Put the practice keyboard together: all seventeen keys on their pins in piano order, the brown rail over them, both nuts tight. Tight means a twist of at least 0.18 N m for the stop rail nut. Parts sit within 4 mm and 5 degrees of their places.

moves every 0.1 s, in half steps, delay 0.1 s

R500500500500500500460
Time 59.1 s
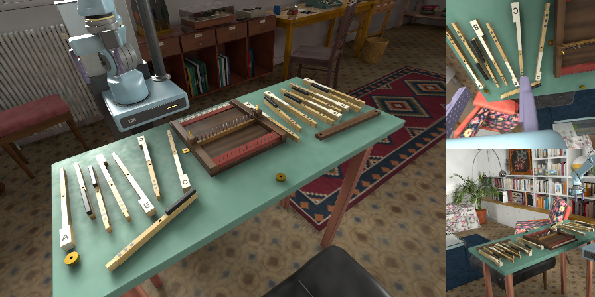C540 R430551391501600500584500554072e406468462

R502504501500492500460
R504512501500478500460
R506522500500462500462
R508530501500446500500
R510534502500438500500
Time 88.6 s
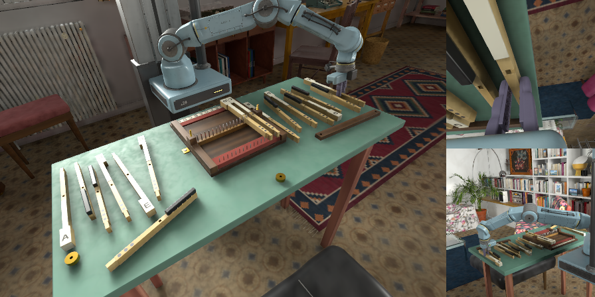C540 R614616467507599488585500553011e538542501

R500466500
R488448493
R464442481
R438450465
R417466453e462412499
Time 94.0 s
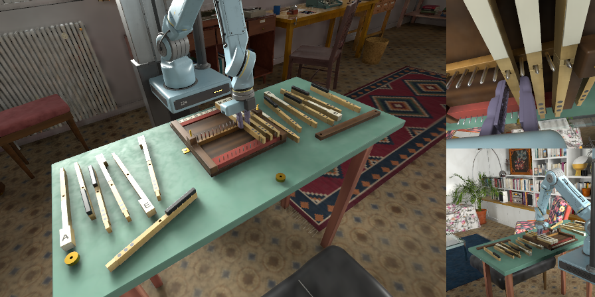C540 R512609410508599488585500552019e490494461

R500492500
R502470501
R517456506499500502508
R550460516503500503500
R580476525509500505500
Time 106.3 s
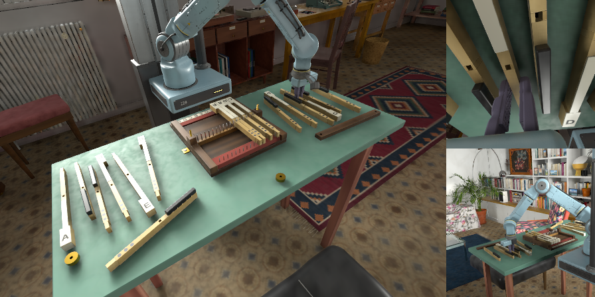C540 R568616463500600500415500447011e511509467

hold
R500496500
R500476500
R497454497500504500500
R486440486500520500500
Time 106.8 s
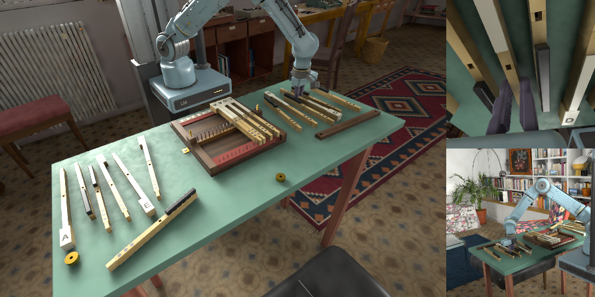C540 R568613463500600500415500447011e508506467

R473438475500538500500
R462452465500552500500
R455466460500564500500
R453474455501568503500
R450474456501568503500
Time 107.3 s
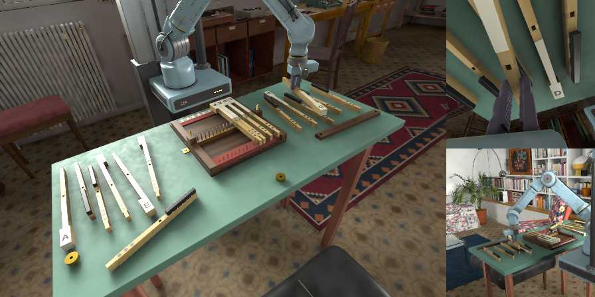C540 R559600454500600500401500489011e498495468

R450474456500568500500
R450474456498568499500
R451474454499568502500
R453476455499568502500
R453480455500566500500e479482510
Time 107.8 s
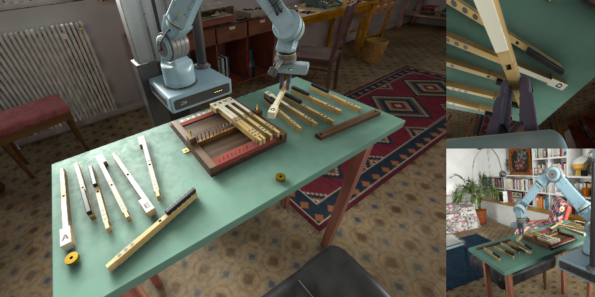C540 R545593442500600501414500552011e490489469

R452486457500566500500
R452494457500568500500
R452498457499568502500
R450500456499568502500
R450500456500568500500
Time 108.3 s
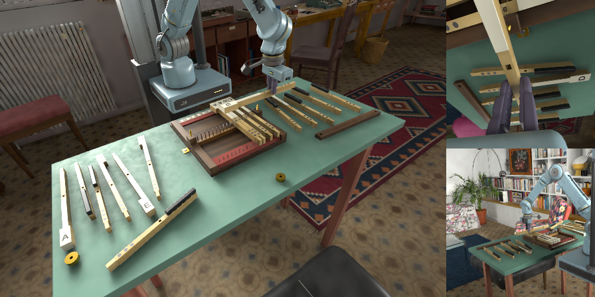C540 R532591430501600501462500593011e486486470

R452500457500566500500
R452502457499566502500
R452508457499568502500
R452512457498568499500
R451516454498568499500
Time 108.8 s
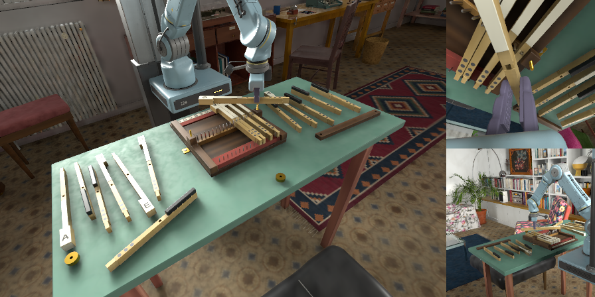C540 R519592418501600500526500597011e484486467

R452516457499566502500
R454518458499564502500
R453518459500562500500
R461520467500552500500
R473522475500536500500e514516486
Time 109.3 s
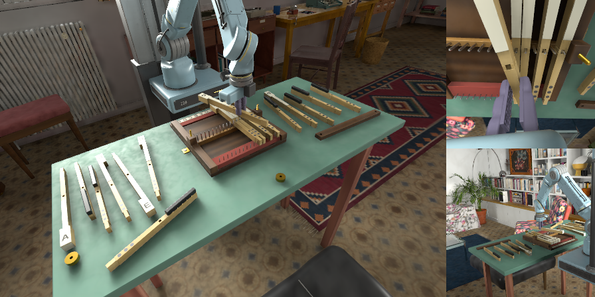C540 R506597407501600499577500564011e485490462

R486518486497520501500e514514492
R494512493499508502500
R498506499500502500500
hold
hold
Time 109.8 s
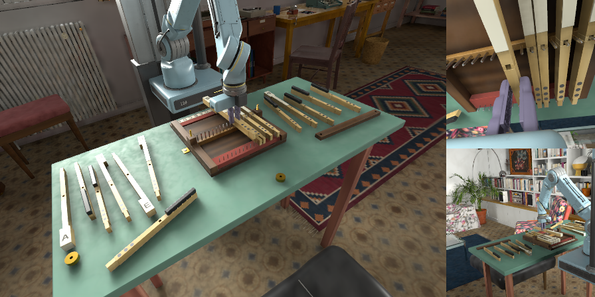C540 R503601404501600499585500553011e487492460

R500500500500500500500
hold
R500502500
R503504499
R503508499
R501510498
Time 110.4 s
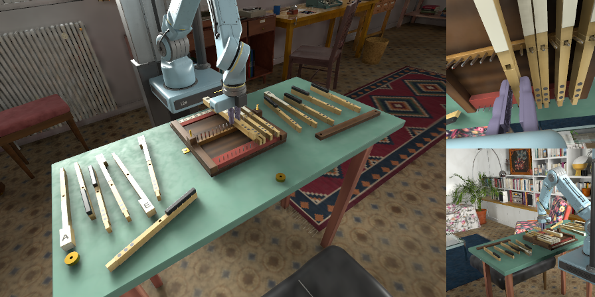C540 R503601404501600499585500553011e487493459

R500510500
R500510500
R499510502500502500500
R500510500
R500510500500502500500
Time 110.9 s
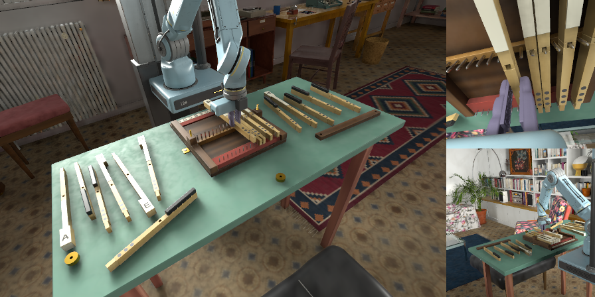C540 R503604404501600499585500553011e488494458

R500510500
R500510500502500501500
R500512500
R500512500
R500510500502500501500
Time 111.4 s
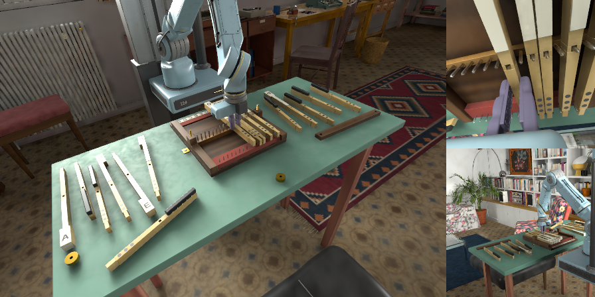C540 R503607404501600499585500552011e489496456

R500508500
R500510500
R498508499
hold
R500500500500500500500
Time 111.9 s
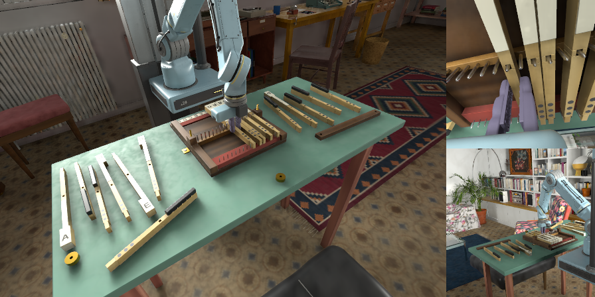C540 R503609404501600500585500552011e489497455

hold
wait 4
R500500500500500500510
R500500500502500501507
hold
hold
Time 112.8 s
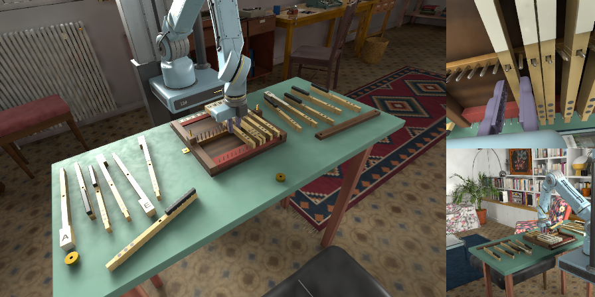C540 R503609404500600500585500552018e489497455

hold
R500482500
R498460499499504502500
R476452491499520502500
R446456478500542500500
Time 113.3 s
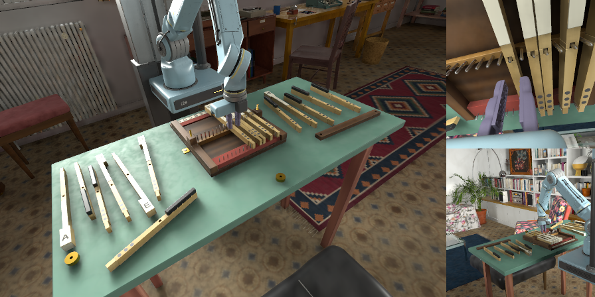C540 R501602403499600500588500547018e487494458

R423462466500558500500
R418470463500564500500
R414476462500566500500
R411480463500566500500
R411488463499566502500
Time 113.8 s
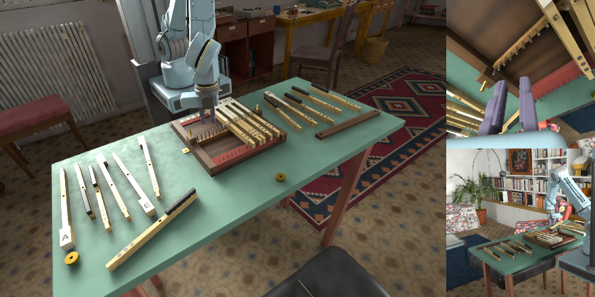C540 R479594394500600500599500490018e480491456

R414498462499566502500
R412504461500568500500
R411508463500568500500
R414512462499566502500e492532459
R416514463499564502500e491538454
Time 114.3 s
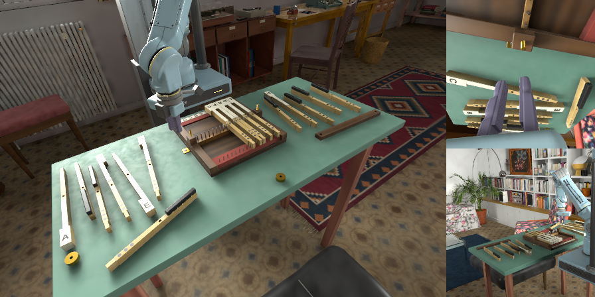C540 R455595383500600500574500433018e476497446

R412516461500566500500
R411516463500566500500
R411516463500566500500
R414516462499566502500
R411516463499568502500
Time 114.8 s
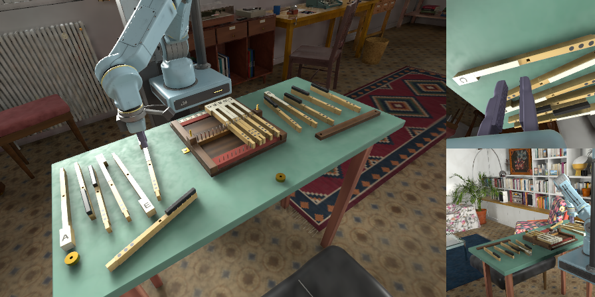C540 R429600372500600500514501401018e470509433

R413518464498566499500
R411518463498566499500
R412518461499566502500
R414516462499566502500
R413516464500566500500
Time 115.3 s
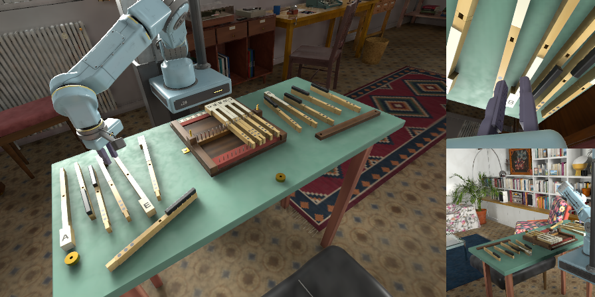C540 R408604363500600500458500409018e458524420

R413516464500566500500
R419516466500562500500
R432514471497552501500
R448512479497540501500
R469508486500524500500
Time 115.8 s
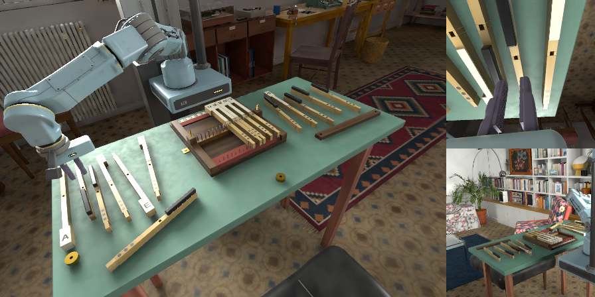C540 R387608354500600500417500444018e442539413

R482504491500512500500
hold
hold
R491502497
R479504492500502500500
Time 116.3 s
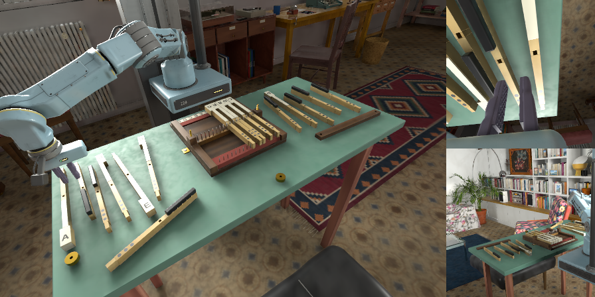C540 R384608353500600500415500447018e439541412

R468508488
R469510486
R474518489e474530497
R485526495498500499500
R495528496
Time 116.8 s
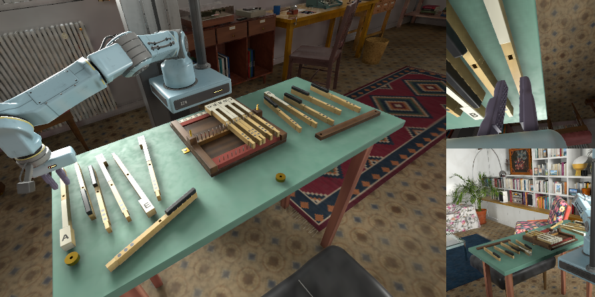C540 R378612350500600500415500448018e431548411

R498524499
R500516500
R500510500
hold
R500502500500500500482
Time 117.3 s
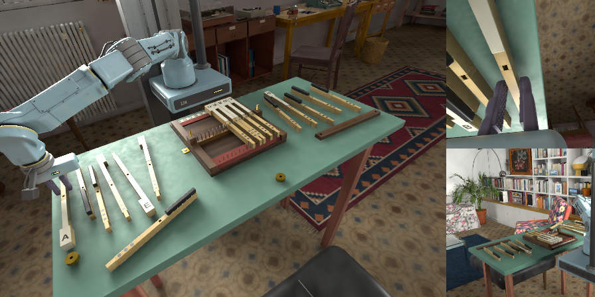C540 R378616350500600500415500448018e430550411

hold
hold
hold
hold
hold
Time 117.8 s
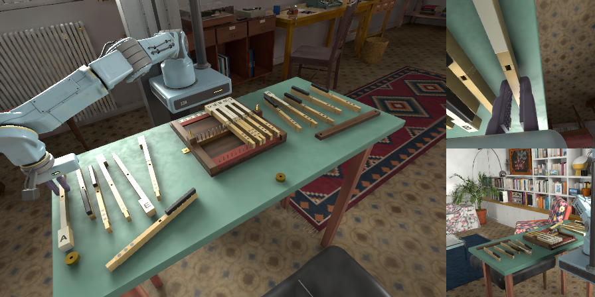C540 R378616350500600500415500448011e430550411

R500496500
R500476500
R504452501500496500500
R526440510500482500500
R550442520500464500500
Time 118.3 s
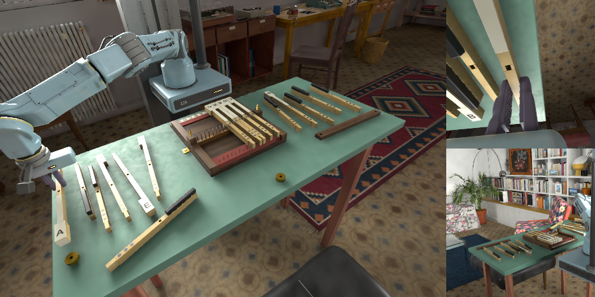C540 R380608351500600500418500443011e433544412

R574452529500446500500
R584464537502436501500
R593472538502432501500
R593472538502430501500
R593472538502430501500e570434542
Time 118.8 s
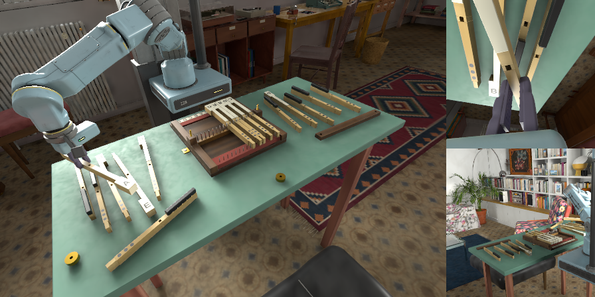C540 R404597361500600500469500405011e453523420

R594472539500430500500e564436547
R594472539500430500500
R592472540502430501500
R591482537502430501500
R591490537500432500500
